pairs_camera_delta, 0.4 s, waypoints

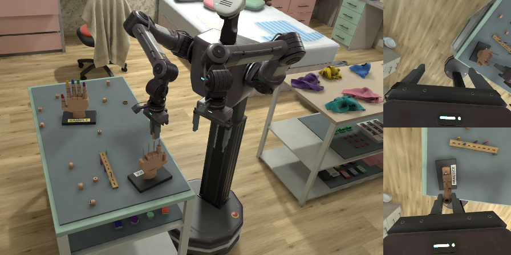R -149 25 1440, -10 80 59, -62 -51 60, 21. L 62 25 1190, -10 80 59, -80 -42 43, 110. Base. Camera 1978, 10 -80 -59

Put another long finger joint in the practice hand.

R: position x=-4 y=+20 z=+16 rotation rx=+0.1 ry=+0.0 rz=+0.1 grip=-21 | L: position x=+0 y=+0 z=+0 | base forward=+0 left=+0 turn_left=+0.0
